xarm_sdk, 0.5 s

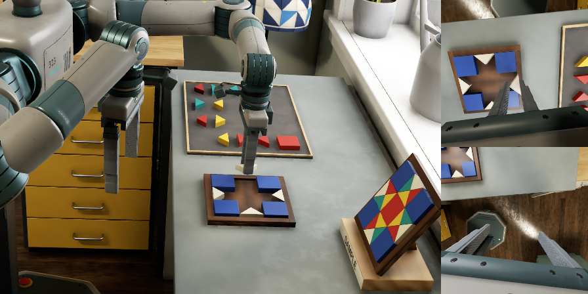R 381 -353 227, 0 0 -100, 0 -100 0, 128. L 596 22 58, 0 1 -100, -28 96 1, 27. Camera 706 -1547 967, -10 87 -48, 98 16 8
right.set_servo_cartesian([380.6, -352.8, 227.0, -180.0, 0.2, -0.1])
right.set_gripper_position(850)
left.set_servo_cartesian([596.1, 22.4, 57.8, 179.6, -0.1, -163.8])
left.set_gripper_position(176)

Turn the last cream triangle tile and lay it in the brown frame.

right.set_servo_cartesian([380.5, -352.3, 227.1, -180.0, 0.1, -0.1])
left.set_servo_cartesian([596.7, 13.1, 51.5, 179.9, 0.0, -166.9])
left.set_gripper_position(143)
